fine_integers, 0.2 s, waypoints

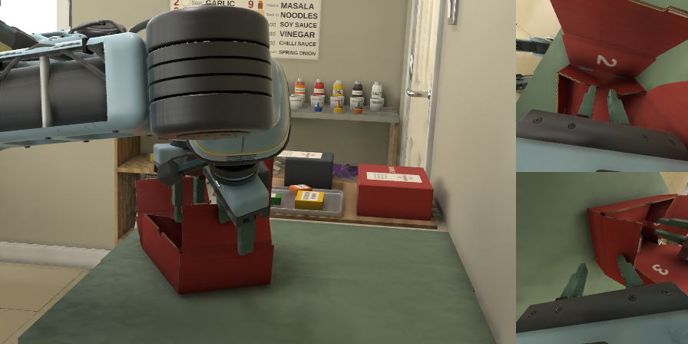R 467 -88 903, 20 51 -83, -18 86 48, 55. L 458 146 864, 1 0 -100, 100 5 1, 23. Base. Camera 161 -1016 1192, 33 92 -20, 94 -33 4
46715,-8819,90344,-1740,27871,7597,5498,45768,14638,86402,21649,22683,83,2278,0,0,0

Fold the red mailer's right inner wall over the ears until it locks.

46752,-8631,90279,-1745,27869,7617,5592,45533,14814,85402,21833,22716,-39,2227,13,-30,5
